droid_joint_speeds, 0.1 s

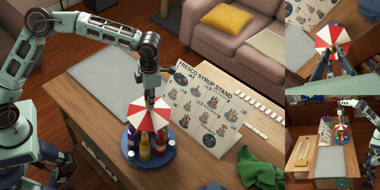R joints -31 41 -60 80 36 78 -31, 575 -47 335, 1 0 -100, 3 -100 0, 27. Torso joints 364. Base. Camera 376 -715 1184, 16 63 -76, 97 -26 -1

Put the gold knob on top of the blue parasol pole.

[-0.01, -0.01, 0.00, 0.01, -0.01, -0.01, 0.00, 0.66, -0.001, 0.000, 0.000, 0.00]
